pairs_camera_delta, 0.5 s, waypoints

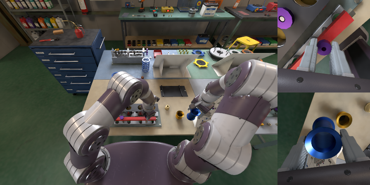R 351 123 666, 0 62 79, -58 -64 50, 61. L 58 171 763, 0 61 79, 53 67 -52, 26. Base. Head 0 52. Camera 1607, 0 -61 -79

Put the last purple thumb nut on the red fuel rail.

R: position x=-1 y=-1 z=-1 rotation rx=+0.0 ry=+0.1 rz=-0.1 grip=-10 | L: position x=+0 y=+9 z=+8 rotation rx=+0.2 ry=+0.2 rz=+0.2 grip=-26 | base forward=+0 left=+0 turn_left=+0.0 | head pan=+0.1 tilt=+0.0
